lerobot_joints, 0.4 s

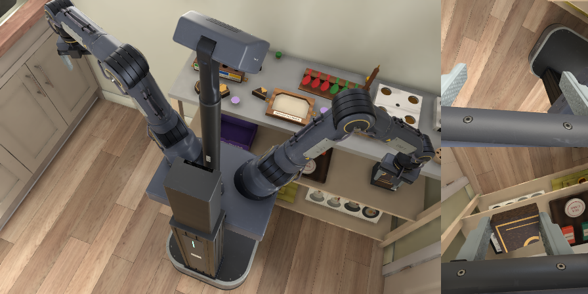R joints 19 7 -52 101 -2 55 -57, 192 -575 1000, 0 -1 -100, 20 98 -1, 55. L joints 53 -14 -13 85 -11 91 136, 131 539 1199, 0 0 -100, 39 -92 0, 110. Torso joints 537. Base. Camera -478 -198 2045, 48 18 -86, 36 -93 1
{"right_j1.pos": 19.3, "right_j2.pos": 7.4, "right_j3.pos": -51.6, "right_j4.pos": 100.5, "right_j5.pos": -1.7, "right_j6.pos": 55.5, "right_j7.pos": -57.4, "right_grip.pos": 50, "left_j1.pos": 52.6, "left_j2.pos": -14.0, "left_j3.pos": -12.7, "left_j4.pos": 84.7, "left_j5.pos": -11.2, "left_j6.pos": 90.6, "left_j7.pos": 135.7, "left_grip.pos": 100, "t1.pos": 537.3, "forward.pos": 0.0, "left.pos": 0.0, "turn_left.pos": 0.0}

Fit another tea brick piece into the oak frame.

{"right_j1.pos": 19.6, "right_j2.pos": 7.7, "right_j3.pos": -51.6, "right_j4.pos": 100.3, "right_j5.pos": -1.4, "right_j6.pos": 55.5, "right_j7.pos": -57.8, "right_grip.pos": 44, "left_j1.pos": 52.2, "left_j2.pos": -15.2, "left_j3.pos": -11.0, "left_j4.pos": 86.6, "left_j5.pos": -11.7, "left_j6.pos": 90.2, "left_j7.pos": 137.6, "left_grip.pos": 64, "t1.pos": 537.3, "forward.pos": 0.0, "left.pos": 0.5, "turn_left.pos": 0.0}
